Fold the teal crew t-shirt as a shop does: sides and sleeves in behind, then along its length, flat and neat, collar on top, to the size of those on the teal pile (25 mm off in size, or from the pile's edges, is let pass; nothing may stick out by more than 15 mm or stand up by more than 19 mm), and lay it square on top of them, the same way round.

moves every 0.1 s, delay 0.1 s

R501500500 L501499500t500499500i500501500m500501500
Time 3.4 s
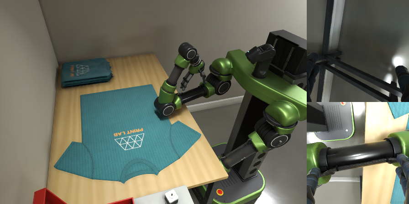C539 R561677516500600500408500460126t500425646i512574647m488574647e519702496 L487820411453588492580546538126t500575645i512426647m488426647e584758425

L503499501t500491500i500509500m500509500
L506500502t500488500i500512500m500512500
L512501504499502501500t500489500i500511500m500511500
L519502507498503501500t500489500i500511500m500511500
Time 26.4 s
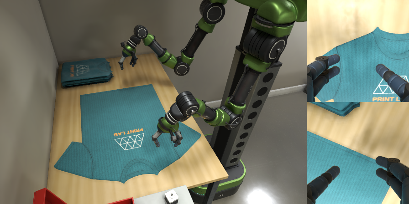C539 R461675558484598511574504567061t500460646i512539647m488539647e548677567 L519688413500600499402500481061t500540645i512461647m488461647e598681453

R518528502490515496500 L501511499501499500500
R517528502492514496500 L501512500
R516529501495511495500 L501514500
R516531501497509496500 L501517500
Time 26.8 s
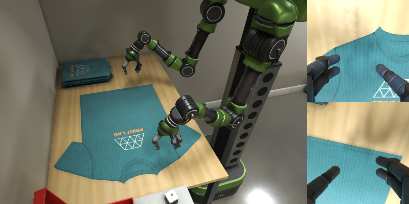C539 R466684559490599503584507555061t500460646i512539647m488539647e556679568 L519692413500600500402500481061t500540645i512461647m488461647e599681454

R515533501498507496500 L501520500
R514534501498507496500 L501523500
R513534501499506496500 L501524500
R511532501499506497500 L501523500
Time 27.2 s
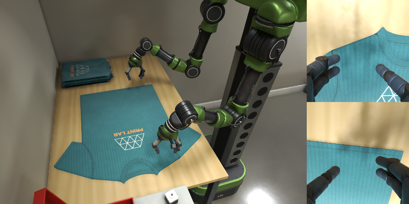C539 R471696559496600501589503546061t500460646i512539647m488539647e564681568 L519699413500600500402500481061t500540645i512461647m488461647e602682456

R509527500499505497500 L501520501
R507522501499504498500 L501516501
R505515501500503498500 L501511500
R503510501500502499500 L501508500
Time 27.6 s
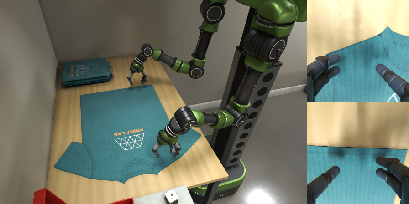C539 R474706559499600500591501541061t500460646i512539647m488539647e570682568 L519706413500600500402500481061t500540645i512461647m488461647e605682458

hold
hold
hold
R501500500 L501500500
R501504500 L501504500
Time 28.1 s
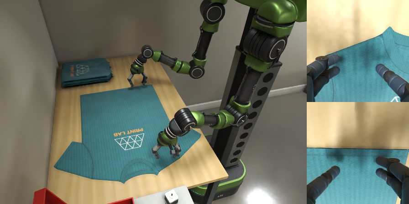C539 R474708559500600500592500540061t500460646i512539647m488539647e571682568 L519708413500600500402500481061t500540645i512461647m488461647e606682458

R501509500 L501510500
R501512500 L501513501
R501513500 L501514501
R501512500 L500513500
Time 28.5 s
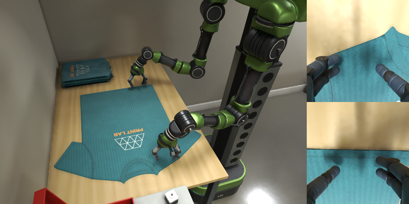C539 R474711559500600500592500540061t500460646i512539647m488539647e573682568 L519712413500600500402500481061t500540645i512461647m488461647e607682459

R501511500 L501512500
R501509501 L501510500
R501507501 L501507500
R501505501 L501506500
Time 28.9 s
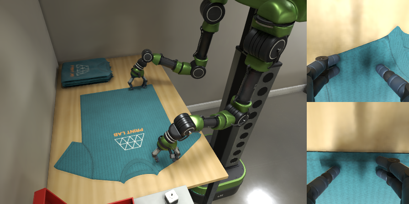C539 R474715559500600500592500540061t500460646i512539647m488539647e574682568 L519715413500600500402500481061t500540645i512461647m488461646e608682459

R500504500 L501505500
R500503500i500501500m500501500 L501504500
L501503500
R501502500m500501500
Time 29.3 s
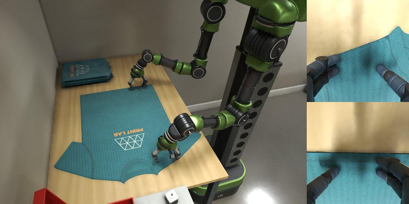C539 R474715559500600500592500540062t500460645i512539647m488539647e573682568 L519715413500600500402500481061t500540645i512461646m488461646e607682459

Ri500501500
L501502500m500499501
hold
Li500499500
hold
Rt500499500 Lt500501500
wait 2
Rt500505500i500495500m500495500 Lt500495500i500505500m500505500
hold
Rt500505500 Lt500495500i500505500
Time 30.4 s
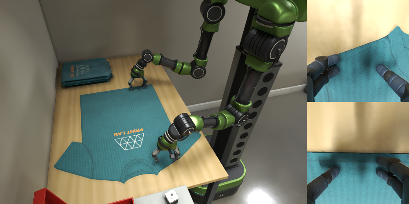C539 R474715559500600500592500540061t500460645i512539646m488539646e573682568 L519715413500600500402500481061t500540645i512461646m488461646e607682459

Rt500505500i500495500m500495500 Lt500495500i500505500m500505500
Rt500505500i500495500m500495500 Lt500495500i500505500
Rt500505500i500495500 L501503501t500495500i500505500m500505500
Rt500505500i500495500m500495500 Lt500495500i500505500
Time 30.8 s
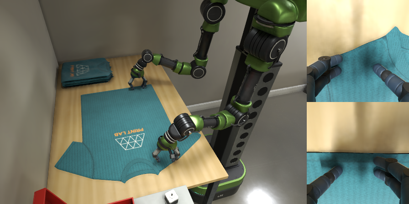C539 R474715559500600500592500540051t500465646i512534646m488534646e573682568 L519715413500600500402500481051t500534645i512466646m488465646e607682459

Rt500505500i500495500m500495500 Lt500495500i500505500m500504501
Rt500505500i500495500 L501502500t500495500i500505500m500504501
Rt500505500i500495500m500495500 Lt500495500i500505500m500504501
Rt500505500i500495500m500495500 Lt500495500i500505500m500505500
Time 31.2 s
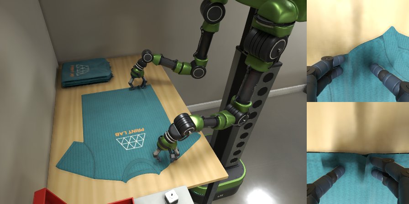C539 R474715559500600500592500540042t500470646i512529646m488530646e574682568 L519715413500600500402500481042t500529646i512471646m488468646e608682459

Rt500505500i500495500 Lt500495500i500505500m500505500
Rt500505500i500495500m500495500 Lt500495500i500505500m500505500
Rt500505500i500496500 Lt500495500i500505500m500504500
Rt500505500i500496500m500496500 Lt500494500i500505500m500504500
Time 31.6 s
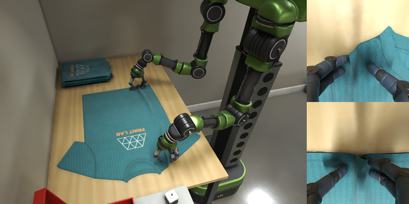C539 R474715559500600500592500540032t500475646i512523646m488525646e574682568 L519715413500600500402500481032t500524646i512477646m488472646e608682459

Rt500505500i500496500m500496500 L501503501i500505500m500504500
Rt500505500i500496500m500496500 Lt500494500i500505500m500504501
Rt500505500i500496500m500496500 Lt500494500i500505500m500504501
Rt500505500i500496500m500496500 Lt500494500i500505500m500504501
